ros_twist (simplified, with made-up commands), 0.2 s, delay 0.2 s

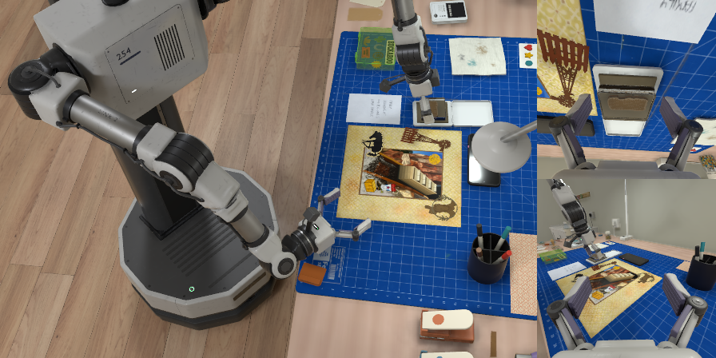R 622 150 153, 9 100 0, 100 -9 0, 96. L 481 575 33, 20 18 -96, -69 72 -1, 92. Camera 1236 -440 1448, -51 31 -80, 65 75 -12

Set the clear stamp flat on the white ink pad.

right_twist: {linear: {x: 0.000, y: 0.000, z: 0.000}, angular: {x: 0.00, y: 0.00, z: 0.00}}
right_gripper: {position: 0.096}
left_twist: {linear: {x: -0.058, y: -0.070, z: 0.152}, angular: {x: 0.00, y: 0.00, z: 0.00}}
left_gripper: {position: 0.092}
